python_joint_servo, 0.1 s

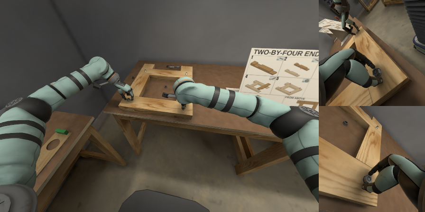R joints 86 32 -67 95 84 -119 135, 560 -23 53, 1 1 -100, 95 -30 1, 14, tips 11 20 105, 13 56 105, 6 37 55. L joints 68 64 -49 72 145 -96 -43, 562 286 53, 0 0 -100, -1 100 0, 15, tips 13 -19 105, 13 -59 105, 6 -36 59. Torso joints 202. Base. Camera 171 18 461, 66 15 -74, 19 -98 -3
right.servo_j([1.502, 0.551, -1.176, 1.665, 1.464, -2.080, 2.352])
right.gripper.move(0.014)
right.move_thumb(0.011, 0.020, 0.105)
right.move_index(0.013, 0.056, 0.105)
right.move_middle(0.006, 0.037, 0.055)
left.servo_j([1.191, 1.124, -0.860, 1.256, 2.530, -1.670, -0.750])
left.gripper.move(0.015)
left.move_thumb(0.013, -0.019, 0.105)
left.move_index(0.013, -0.059, 0.105)
left.move_middle(0.006, -0.036, 0.059)
torso.move(0.202)
base.move(0.000, 0.000, 0.000)

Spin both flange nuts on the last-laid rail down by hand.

right.servo_j([1.450, 0.603, -1.122, 1.718, 1.366, -1.910, 2.037])
right.move_index(0.013, 0.057, 0.105)
right.move_middle(0.006, 0.037, 0.060)
left.servo_j([1.140, 1.197, -0.847, 1.391, 2.398, -1.453, -0.596])
left.gripper.move(0.014)
left.move_thumb(0.013, -0.020, 0.105)
left.move_index(0.012, -0.058, 0.105)
left.move_middle(0.006, -0.037, 0.062)
